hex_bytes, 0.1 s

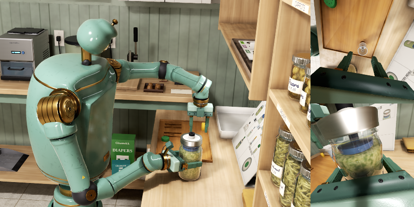R 178 822 1502, 89 10 44, 44 0 -90, 98. L 218 765 1674, 0 100 -1, 100 0 -5, 57. Base. Camera 901, 1 36 93, 100 -3 0

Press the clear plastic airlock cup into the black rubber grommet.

80080080080080080033E80E80582C8008008007C0800800800
